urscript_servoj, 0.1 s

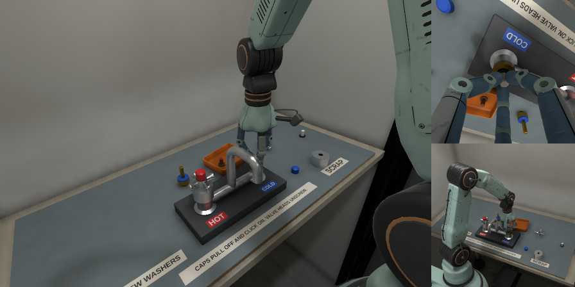R joints 16 9 124 4 39 -109, 353 -99 115, 0 0 -100, -1 100 0, 6, tips 0 -9 146, 10 6 146, -10 6 146. Torso joints 279. Base. Camera -1 254 456, 72 -47 -51, -58 -81 -8
servoj([0.2713, 0.1635, 2.1708, 0.0632, 0.6780, -1.8959])
rq_move(244)
set_thumb([0.000, -0.009, 0.146])
set_index([0.010, 0.006, 0.146])
set_middle([-0.010, 0.006, 0.146])
set_torso([0.279])
set_base([0.000, 0.000, 0.0000])

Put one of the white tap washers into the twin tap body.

servoj([0.2707, 0.1735, 2.1752, 0.0642, 0.6633, -1.8964])
rq_move(255)
set_thumb([0.000, 0.002, 0.139])
set_index([-0.005, -0.003, 0.137])
set_middle([0.005, -0.004, 0.137])
